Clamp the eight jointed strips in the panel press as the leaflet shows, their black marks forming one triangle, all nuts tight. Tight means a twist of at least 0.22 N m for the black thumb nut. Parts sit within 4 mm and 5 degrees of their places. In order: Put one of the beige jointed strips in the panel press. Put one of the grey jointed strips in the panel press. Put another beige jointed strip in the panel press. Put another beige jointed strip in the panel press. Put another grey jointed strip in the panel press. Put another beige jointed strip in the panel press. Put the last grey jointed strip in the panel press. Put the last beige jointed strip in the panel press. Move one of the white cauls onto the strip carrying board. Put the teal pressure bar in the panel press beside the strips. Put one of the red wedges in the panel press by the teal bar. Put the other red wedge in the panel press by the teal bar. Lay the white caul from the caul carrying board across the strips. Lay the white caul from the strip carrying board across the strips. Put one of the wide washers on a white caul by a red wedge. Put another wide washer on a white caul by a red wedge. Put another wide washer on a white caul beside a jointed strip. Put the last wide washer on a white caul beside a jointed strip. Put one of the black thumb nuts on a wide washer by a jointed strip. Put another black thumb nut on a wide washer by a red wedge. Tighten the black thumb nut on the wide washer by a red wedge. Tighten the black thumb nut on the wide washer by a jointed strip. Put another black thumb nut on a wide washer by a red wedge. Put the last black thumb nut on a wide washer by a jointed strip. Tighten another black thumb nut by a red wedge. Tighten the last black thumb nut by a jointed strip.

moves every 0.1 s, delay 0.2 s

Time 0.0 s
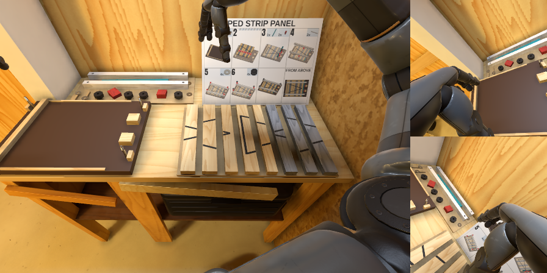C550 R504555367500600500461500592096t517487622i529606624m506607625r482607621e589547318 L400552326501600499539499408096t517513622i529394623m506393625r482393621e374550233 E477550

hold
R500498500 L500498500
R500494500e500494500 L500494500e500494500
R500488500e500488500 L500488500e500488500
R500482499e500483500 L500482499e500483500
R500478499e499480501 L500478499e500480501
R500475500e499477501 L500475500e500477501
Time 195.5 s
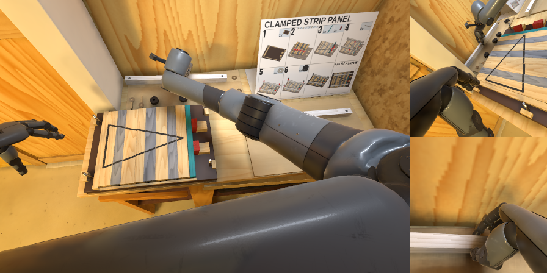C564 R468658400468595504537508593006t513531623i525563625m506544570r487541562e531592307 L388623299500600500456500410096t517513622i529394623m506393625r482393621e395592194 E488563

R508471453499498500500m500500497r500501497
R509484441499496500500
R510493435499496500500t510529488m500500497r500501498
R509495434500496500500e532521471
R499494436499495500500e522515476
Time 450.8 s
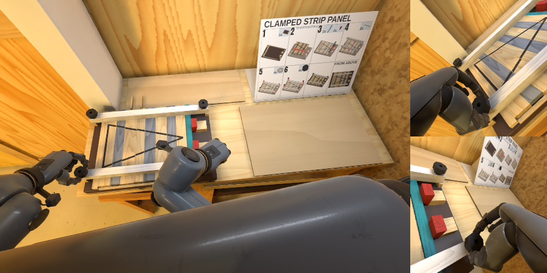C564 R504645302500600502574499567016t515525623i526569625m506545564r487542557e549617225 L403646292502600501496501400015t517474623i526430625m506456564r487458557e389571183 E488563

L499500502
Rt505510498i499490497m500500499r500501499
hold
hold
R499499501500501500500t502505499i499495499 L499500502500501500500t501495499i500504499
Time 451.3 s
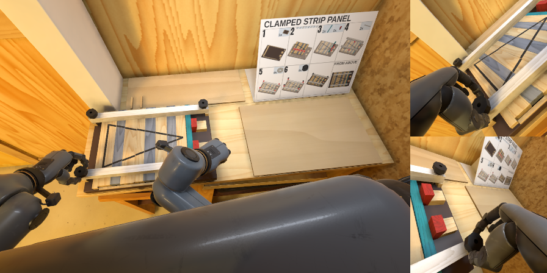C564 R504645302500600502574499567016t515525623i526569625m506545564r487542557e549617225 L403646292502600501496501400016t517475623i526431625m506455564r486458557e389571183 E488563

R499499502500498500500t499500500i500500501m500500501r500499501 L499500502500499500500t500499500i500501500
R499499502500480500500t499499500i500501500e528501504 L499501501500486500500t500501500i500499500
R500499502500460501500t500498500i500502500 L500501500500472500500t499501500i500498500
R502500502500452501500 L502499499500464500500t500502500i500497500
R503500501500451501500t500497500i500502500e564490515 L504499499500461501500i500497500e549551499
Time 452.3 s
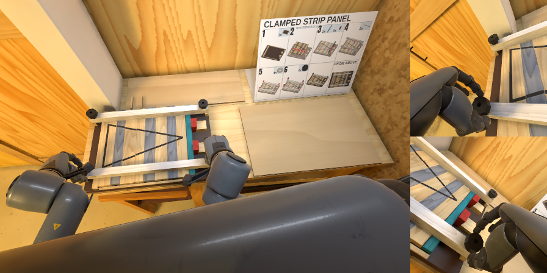C564 R504645303499600501480499598023t515520623i526573625m506545564r487542557e587611235 L403646292501600502572500430021t517479624i526426625m506455564r486458557e418602183 E488563

R500499501499466501500 L502500500498456500500
R500500501499478501500t501500500i500498499r500500501 L502500501498472500500t500499500i500501500
R500500501499494501500t500503499i499494498m500500499r500500499 L501500500499492500500t501497499i500504499m500500499
R500500498500513500500t500507499i499491498m500500497r500500497 L499500498500517500500t501493498i500508498m500500497r500500497e484491482
R500499497500529500500t500509499i499490498 L498500497500538501500t501495499i500506499
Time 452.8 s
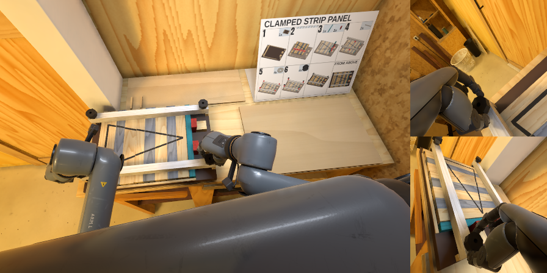C564 R503644303498600499423499564017t517523623i526570625m506544575r487540567e606597253 L404646291501600501600499499017t517476624i526428625m506456575r487460566e437617202 E488563

R500499496500539500500t501509499i499490498m500500497r500500497e464529458 L498500498501547501500t500495499m500500497r500500497
R500500497501544499500t503509498i499489497m500500497r500500497e455529459 L498500499501548500500t499494499i499506499m500500497r500500497
R499500498501547499500m500500497r500500497 L498500500501548500500t499492498i499507498m500500497r500500497
R499500498500548499500i499488497m500500497r500500497 L497500500501547500500i499508498m500500497
R498499498500549499500m500500497r500500497e437518477 L497500500501544499500t500490498i499508498m500500497r500500497e451451483
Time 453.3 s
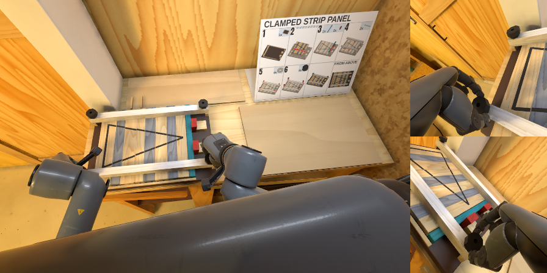C564 R504644303498600500467499594015t515525623i526569625m506544571r487540563e592608238 L404646292501600501581500441015t518475623i526430625m506456571r487460563e422606187 E488563

R498499498501550499500 L497500501501541499500m500500497
R497499499501550499500m500500497r500501497 L497500502501538500500m500500497r500499497
R497499499501546500500e439504495 L497499502502533500500m500500497
R497499500500529500500 L497499502501520499500
Rt504510498i499490497m500501498r500501499 Lm500499498r500499499
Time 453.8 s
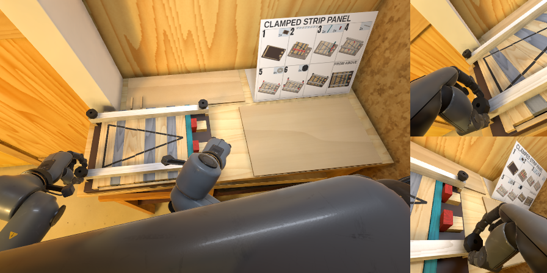C564 R504645303499600502555499584016t515524623i525568625m506544567r487540559e558617225 L403647292502600500514500401015t517475623i526431624m506456566r487459558e396580181 E488563

hold
hold
R498499501501501500500t503507499i499492498r500501500
R498499501501498500500t501502500i500497500r500500501
R499499502500480500500t500499500i500501500m500500501r500499500
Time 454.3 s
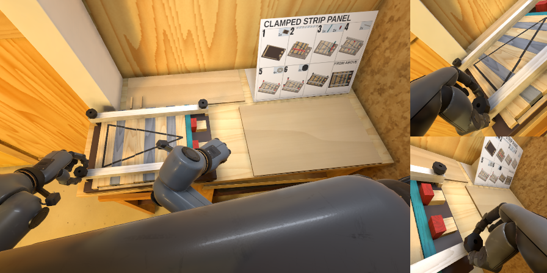C564 R504644302500600502574499567016t515524623i525568625m506545564r487542557e549617225 L403646292503600501496501400016t518475623i526431624m506455563r487458557e389571183 E488563

R500499502499461500500t500499500i500501500r500499500
R501500502499453500500t500498500i500502500e562495510
R501500502500452500500t499498500i500502500
R500500502500451500500t499498500i500502500
R500500502499451501500t500498500e562480527
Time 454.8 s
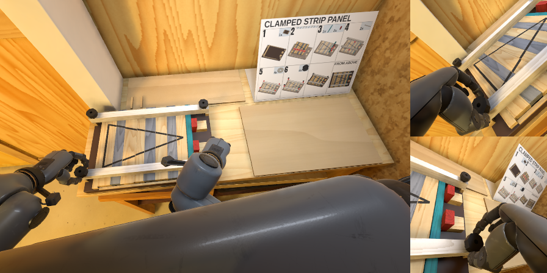C564 R504644303499600501544499590019t515522623i526571625m506545565r487541557e567616227 L403646292503600501496501400016t518475623i526431624m506455563r487458557e389571183 E488563

R500500502499453501500t501498500m500499504r500499504
R500500503500456501500t502503500i500496500m500499510r500499510
R499500502500460501500t502503500i500497499
R499500502499466501500t502507500i500494499m500500504r500500504e534471541 Lt498490498r500499500
R500500501499479501500t501509499i499491498m500500497r500500498
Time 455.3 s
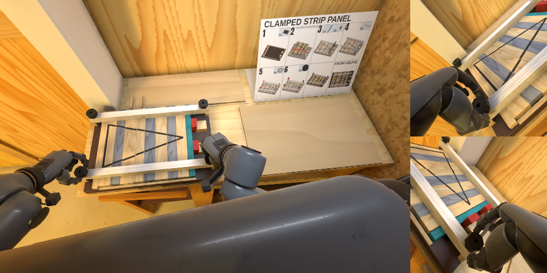C564 R504645303498600500450499586022t516520623i526573625m506544569r487540561e597606242 L403646292503600501496501400016t518475623i526431624m506455563r487458557e389571183 E488563

R500500501500494501500t501509498i499491498m500500497
R500500499500513500500i499491498m500500497r500500497
R500500499500529500500i499491498m500500497r500500497
R500500499500538500500t501507499i499490498
R500499499500543499500t501508499i499489498m500500497r500500497e454528461
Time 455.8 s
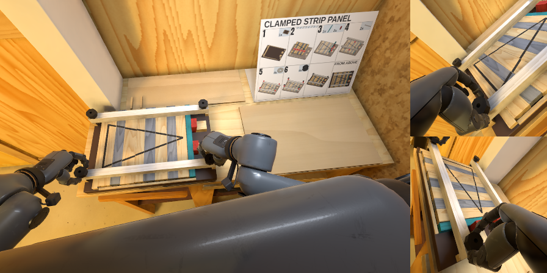C564 R504645303497600500430499572015t517526623i526570625m506544571r487540563e604600250 L403646292503600500496501400016t516475623i526431624m506455563r486457557e389571183 E488563

R500499499500546499500t502508499m500500497
R499500499501548499500m500500497r500501497
R499500498501549499500t502509498m500500497e438517478
R499500499500549499500
R498500499500548499500i499491497m500501498r500501499
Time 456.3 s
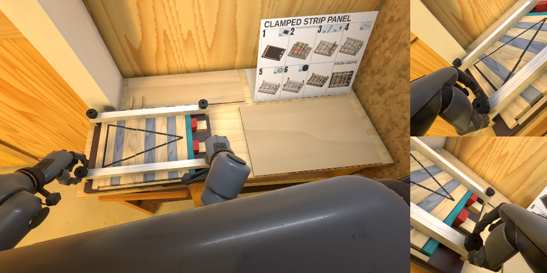C564 R504644303498600501494499600016t516525623i525569625m506544566r487540559e578613230 L403646292503600501496501400016t516475623i526431624m506455563r486457557e389571183 E488563

R498500499500545499500
R499500500500528499500
R499499500
R500499501500501500500
hold
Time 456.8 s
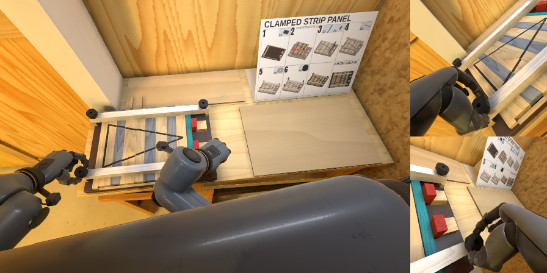C564 R504645302500600502574499568016t515525623i526569624m506545563r487542557e549616224 L403646292503600501496501400016t516475623i526431624m506455563r486457557e390571183 E488563

Rt504509498i499491498r500501499
hold
L499500500500500500500
hold
L499500501
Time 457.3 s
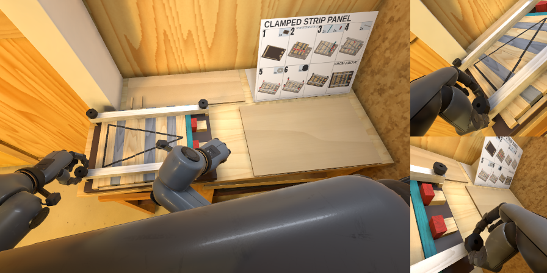C564 R504645302500600502574499567016t515524623i525568625m506545563r486543556e548616224 L403646292503600501496501400016t516475623i526431624m506455563r486457557e389571183 E488563

hold
Rt505510498 L500500500
Lt501490498i500507499
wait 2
R499499500501501500500t503507499i499494499e502501503 L498500502500501500500t501493499i500506499
R499499501501498500500t501502500i500498500e507502506 L498500502501499500500t500498500i500502500
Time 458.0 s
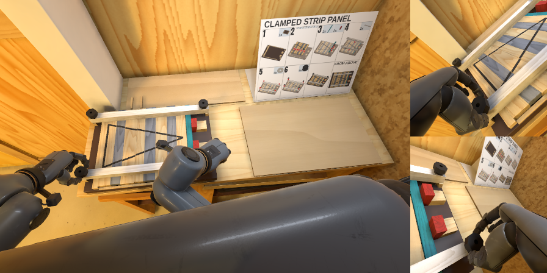C564 R504645302500600502574499567016t516524623i525568625m506545563r486543556e548617224 L404646292503600501496501400015t516474623i526430625m506455563r486457557e390572183 E488563

R500500502500481500500t500499500i500500499e528502506 L498500502500486501500t499501500i500499500
R501500502499462500500t500498500i500501500 L499500500500471501500t499501500i500498500
R502500501499453500500t500498500i500502500 L501500500500463500500t499501500i500497500
R503500501499452500500t500498500i500502500e564490514 L503499499499460500500t500502500i500497500
R502500502500452501500t500498500i500502500 L503499500499457501500e549548512
